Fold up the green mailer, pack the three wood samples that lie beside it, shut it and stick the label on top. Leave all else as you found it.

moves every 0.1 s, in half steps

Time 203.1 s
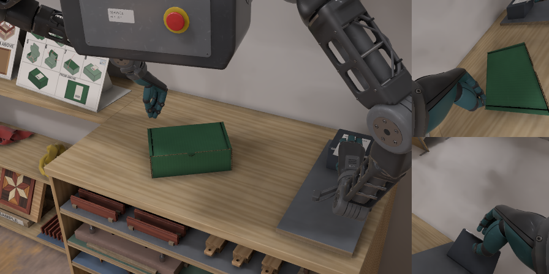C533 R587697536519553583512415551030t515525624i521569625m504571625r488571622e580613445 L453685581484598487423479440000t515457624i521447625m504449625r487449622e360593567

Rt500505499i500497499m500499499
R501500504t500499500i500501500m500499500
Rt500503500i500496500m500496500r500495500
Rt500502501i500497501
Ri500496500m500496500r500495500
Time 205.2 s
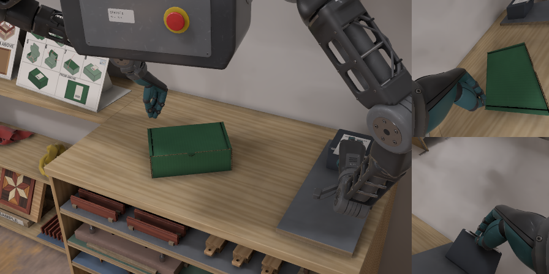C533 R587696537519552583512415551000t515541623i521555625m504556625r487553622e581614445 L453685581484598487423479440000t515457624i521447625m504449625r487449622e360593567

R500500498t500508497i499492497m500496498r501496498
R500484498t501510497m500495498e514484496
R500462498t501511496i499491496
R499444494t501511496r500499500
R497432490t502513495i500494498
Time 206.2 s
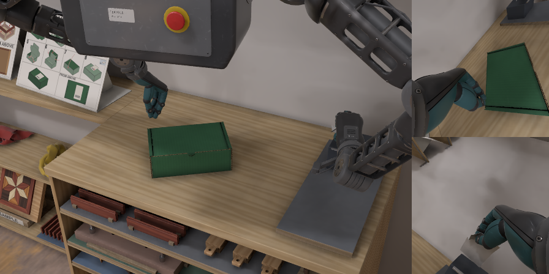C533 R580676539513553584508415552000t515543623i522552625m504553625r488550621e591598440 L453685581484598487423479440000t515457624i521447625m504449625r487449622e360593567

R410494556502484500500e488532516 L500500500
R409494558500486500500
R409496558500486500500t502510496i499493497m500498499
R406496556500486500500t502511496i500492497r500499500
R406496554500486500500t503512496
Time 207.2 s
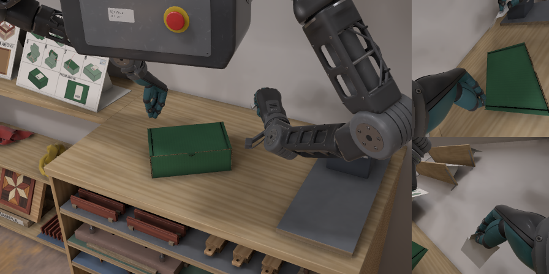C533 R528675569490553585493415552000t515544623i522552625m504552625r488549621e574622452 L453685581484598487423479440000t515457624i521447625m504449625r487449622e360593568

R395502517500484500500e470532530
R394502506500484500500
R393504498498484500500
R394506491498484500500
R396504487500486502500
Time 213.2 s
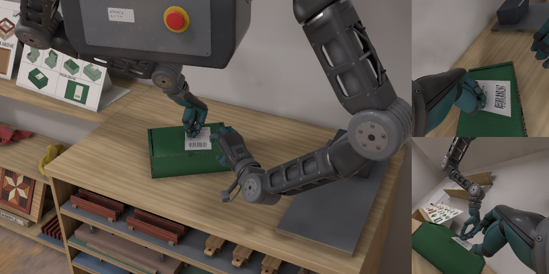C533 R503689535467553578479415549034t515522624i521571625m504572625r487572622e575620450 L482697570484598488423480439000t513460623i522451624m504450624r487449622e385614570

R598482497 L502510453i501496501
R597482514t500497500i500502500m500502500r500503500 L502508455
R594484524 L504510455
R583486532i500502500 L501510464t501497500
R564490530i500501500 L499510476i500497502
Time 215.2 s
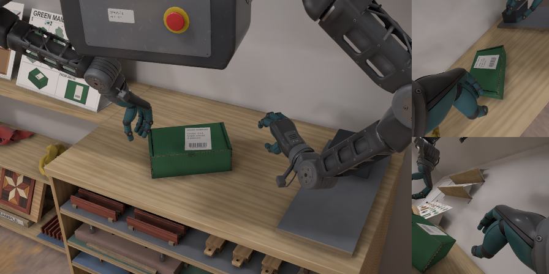C533 R533683541467553578479415549041t515519624i521575625m504575625r487575622e592608455 L442683549490599489432485428028t515474624i521432626m504431625r487431622e350592553

L425500483
L454500490500498500500t500501500m500499500
L481500494
hold
hold
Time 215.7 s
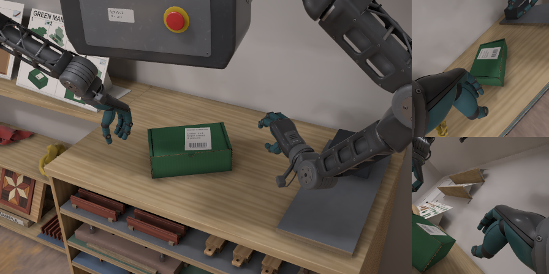C533 R534683541467553578479415549041t515519624i521575625m504575625r487575622e592608455 L432683547491599489434486426031t515476624i521430626m504430625r487429622e344583549

hold
hold
hold
hold
hold
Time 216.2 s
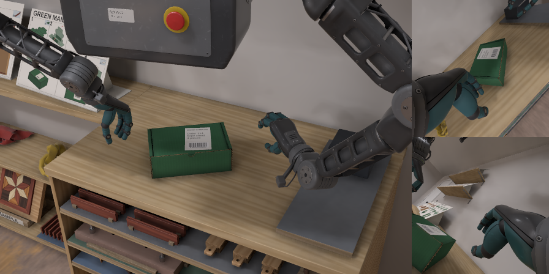C533 R534683541467553578479415549041t515519624i521575625m504575625r487575622e592608455 L432683547490599489434486426031t515476624i521430626m504430625r487429622e344583549

hold
hold
hold
hold
hold
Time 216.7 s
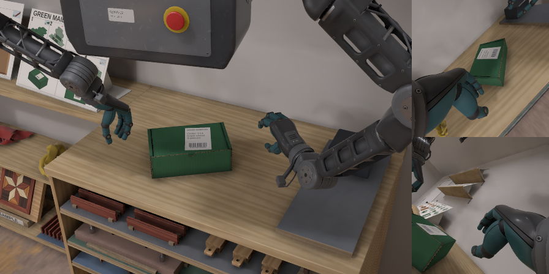C533 R534683541467553578479415549041t515519624i521575625m504575625r487575622e592608455 L432683547490599489434486426031t515476624i521430626m504430625r487429622e344583549

done
